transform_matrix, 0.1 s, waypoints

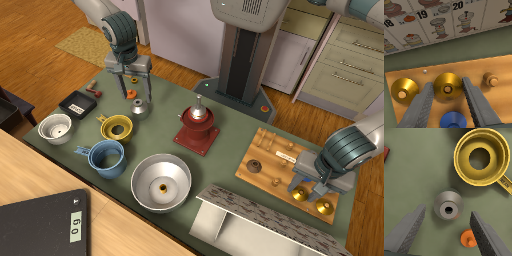R 562 -171 92, 0 0 -100, 35 -94 0, 76. L 579 435 28, 0 0 -100, 0 -100 0, 50. Base. Camera 970 275 716, -51 -28 -82, -50 87 2
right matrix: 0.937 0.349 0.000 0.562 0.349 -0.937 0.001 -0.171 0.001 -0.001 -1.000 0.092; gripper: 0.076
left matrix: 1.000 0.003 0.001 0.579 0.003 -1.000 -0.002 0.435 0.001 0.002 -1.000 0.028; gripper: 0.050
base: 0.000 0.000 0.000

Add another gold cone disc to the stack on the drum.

right matrix: 0.937 0.349 0.001 0.562 0.349 -0.937 0.003 -0.172 0.002 -0.003 -1.000 0.092
left matrix: 1.000 0.014 0.005 0.575 0.014 -1.000 -0.002 0.422 0.005 0.002 -1.000 0.072; gripper: 0.044
